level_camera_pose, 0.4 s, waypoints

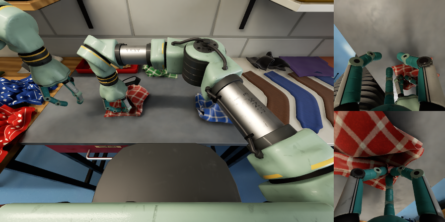R -188 410 332, 0 100 0, -4 0 -100, 9, tips 0 -16 141, 10 5 140, -9 5 140. L -348 334 321, 0 100 -1, -19 1 98, 41, tips 0 28 146, 25 -15 147, -24 -14 147. Base. Head 0 52. Camera 1203, 0 79 62, 100 0 0
R453602333500600500496500400009t500500500i500500500m500500500 L413583330500600499481501598041t500500500i500500500m500500500 B500500500 E500500

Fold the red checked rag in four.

R453604333500600500496500400015t500498504i504502505m496503505
